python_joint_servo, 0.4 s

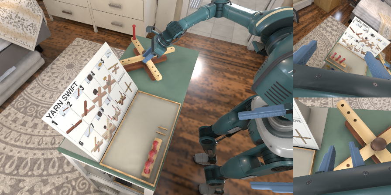R joints 67 64 -75 108 -129 61 49, 550 -303 131, 60 2 -80, 3 -100 0, 32. L joints 40 90 21 141 -85 87 62, 335 298 463, 86 -9 -50, 1 -98 20, 110. Torso joints 445. Base. Camera 523 434 777, 1 -60 -80, -100 -5 2
right.servo_j([1.166, 1.112, -1.307, 1.890, -2.248, 1.069, 0.860])
right.gripper.move(0.032)
left.servo_j([0.706, 1.571, 0.369, 2.467, -1.492, 1.516, 1.081])
left.gripper.move(0.110)
torso.move(0.445)
base.move(0.000, 0.000, 0.000)

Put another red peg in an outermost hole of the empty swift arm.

right.servo_j([1.164, 0.911, -1.339, 2.005, -2.343, 1.174, 0.945])
left.servo_j([0.707, 1.554, 0.370, 2.472, -1.500, 1.529, 1.081])
torso.move(0.447)
